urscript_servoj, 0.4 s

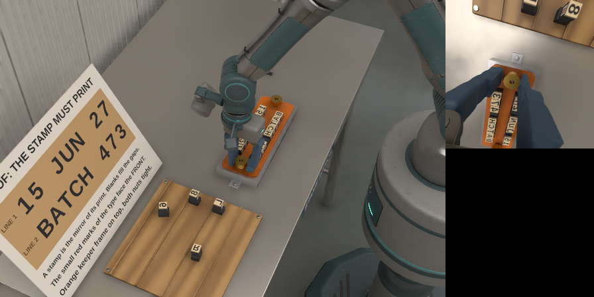R joints -1 29 118 1 32 113, 502 9 49, 1 0 -100, 93 -38 0, 33. Torso joints 180. Base. Camera 446 913 1129, 6 -65 -76, -100 -10 0
servoj([-0.0176, 0.5059, 2.0645, 0.0088, 0.5621, 1.9656])
rq_move(163)
set_torso([0.180])
set_base([0.000, 0.000, 0.0000])

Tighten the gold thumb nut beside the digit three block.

servoj([-0.0160, 0.4663, 2.0552, 0.0081, 0.6110, 1.9647])
set_base([0.000, 0.000, 0.0002])
